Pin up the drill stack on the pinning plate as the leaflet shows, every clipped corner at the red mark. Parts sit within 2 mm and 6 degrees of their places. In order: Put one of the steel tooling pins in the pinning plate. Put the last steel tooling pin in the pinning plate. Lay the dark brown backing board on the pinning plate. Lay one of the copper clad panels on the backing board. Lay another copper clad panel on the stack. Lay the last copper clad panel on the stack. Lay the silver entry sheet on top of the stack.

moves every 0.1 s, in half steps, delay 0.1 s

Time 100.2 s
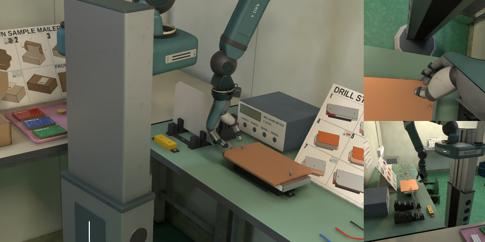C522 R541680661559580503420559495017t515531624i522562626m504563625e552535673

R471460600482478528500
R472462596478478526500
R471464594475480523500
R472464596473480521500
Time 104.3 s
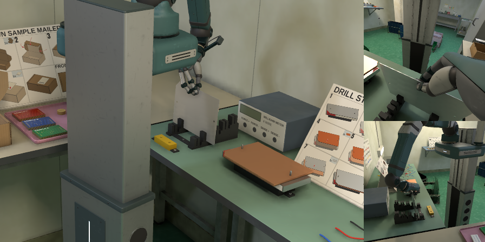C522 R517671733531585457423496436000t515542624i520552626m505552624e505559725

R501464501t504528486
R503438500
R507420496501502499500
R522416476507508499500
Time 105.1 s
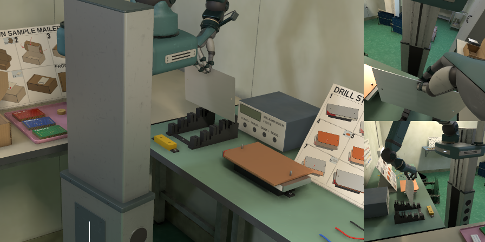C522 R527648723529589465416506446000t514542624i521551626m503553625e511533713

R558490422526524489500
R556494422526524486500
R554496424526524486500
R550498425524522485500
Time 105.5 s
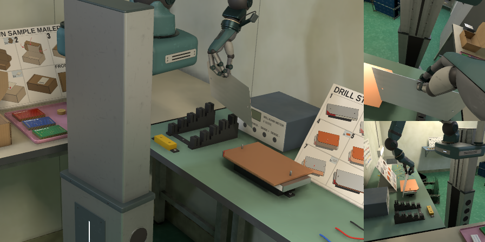C522 R540646706531592478409522465000t514542624i521551626m503553625e520519697

R547502428524522482500
R543506432525522479500
R541508433522520476500
R540510434519520476500
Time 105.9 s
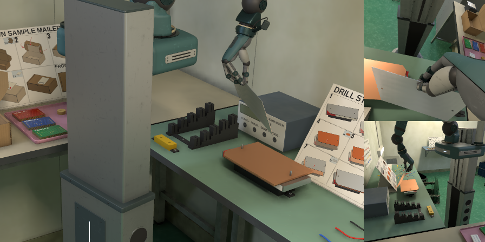C522 R551647690541591489409539485000t514542624i521551626m503553625e525510681

R538514436518520475500
R534518437516520474500
R531520440515520472500
R530522441513520471500
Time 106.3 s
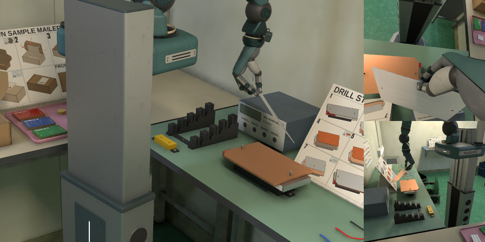C522 R561651674557582493419558507000t514542624i521551626m503553625e530508668

R527528441512518469500
R525532443511518468500i498480490m502491494
R523536445511518468500
R518542450509516466500
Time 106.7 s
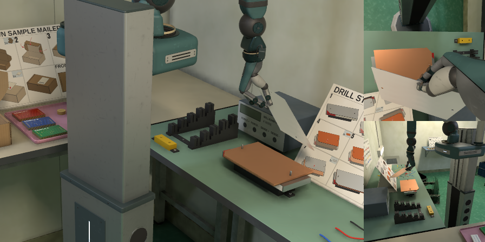C522 R567657662573567490436573523000t514542624i522550626m504554624e538512661

R514548454508512465500
R508554459507508463500
R502560468505506462500
R492560474501498463500
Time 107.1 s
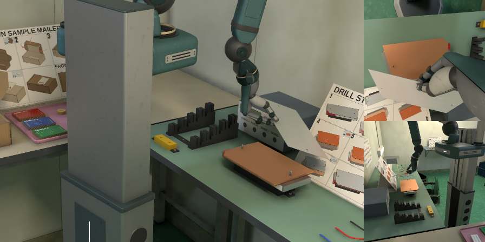C522 R570665654586550488456584531000t514542624i522550625m505554624e549524659

R482558481498492463500
R472550488494486467500
R461542493488480470500
R451538495484478477500
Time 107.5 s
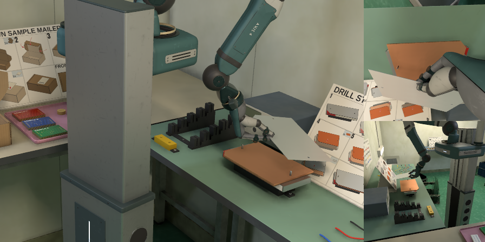C522 R566675651596527493476594526000t514542624i522550625m505554624e563551657

R445536497482478484500t505528486i497482491m500489494
R453532497485484493500
R466528496492492500500
R483518497
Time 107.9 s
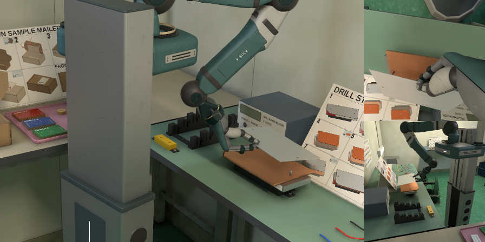C522 R556682651598517504482598513000t514542624i522550625m505554624e566574657

hold
hold
hold
R500502500498500504500t505522491i498486494m500492496
R500506500498500510500t504515494i498491496m500494497
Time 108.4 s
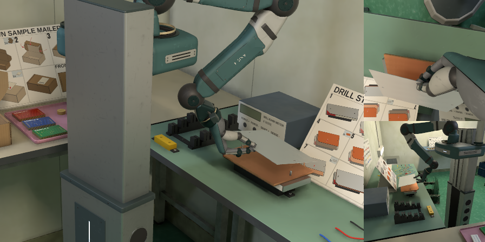C522 R555684650598518504482598512000t514542624i522550625m505554624e566578657

R500512500497500520500t503511496i497494498m500495498
R497516500495500527500t503509497i496497499m500496498
R497520500496500531500t503507498i499496499m500497499
R499520499495500532500t503505498i499496498m500498499
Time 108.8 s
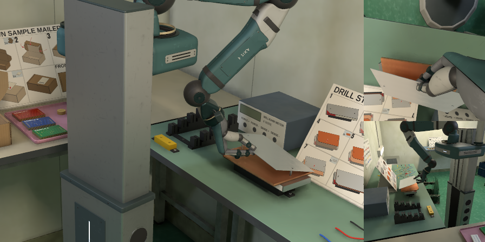C522 R555687650594533504466594509000t514541624i521551626m505554625e566569657

R500520500495500532500t503504499i500498499
R500518500496500531500t503504499m500498499
R500512500498502524500t502503499
R500508500498502516500i499498499
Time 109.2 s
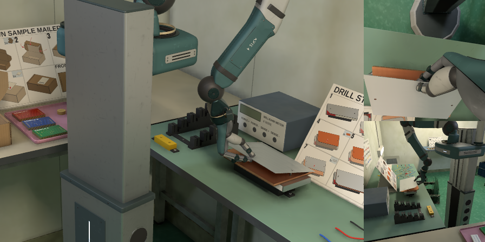C522 R554692650586551502449585506000t515540624i522552626m505555625e565562657

R500504500500500508500
hold
Rt502503499
Rt502502500m500499500
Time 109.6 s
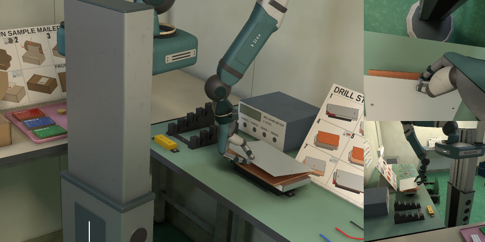C522 R554693650582557501443582506000t514540624i521553626m505555625e565559657

hold
R499500499
R497500497500502500500
R497502494
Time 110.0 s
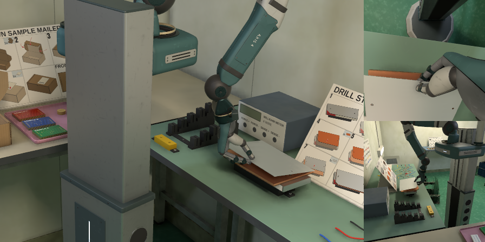C522 R554693650582558501443582506000t514539625i521553626m504555625e565559657

R497502494
R497500494500502500500
R496500496
R497500497
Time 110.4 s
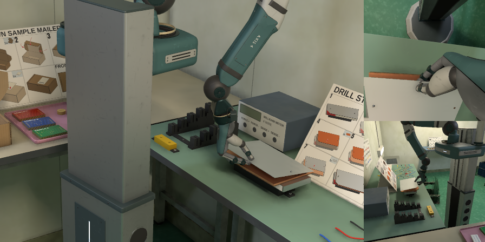C522 R553693649582557500443582507000t514539625i521553626m504555625e565559656

hold
hold
R499500499499498501500
R497500497499496501500
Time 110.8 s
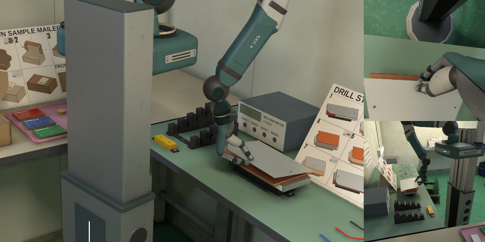C522 R553693648582558500443582507000t514539625i521553626m504555625e565560655

hold
hold
hold
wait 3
R500498500498500504500
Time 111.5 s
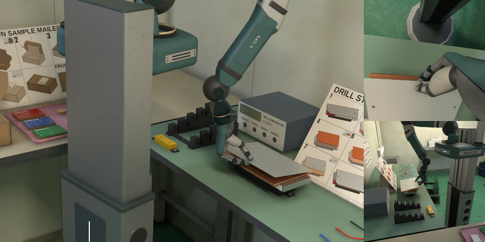C522 R552693648582558501442581505000t514539625i521552626m504555625e565560655

R501496501498498510500
R501496501498498516500
R501496504497500517500t501502499i500498499
R501496501498500513500t500501500i500499500
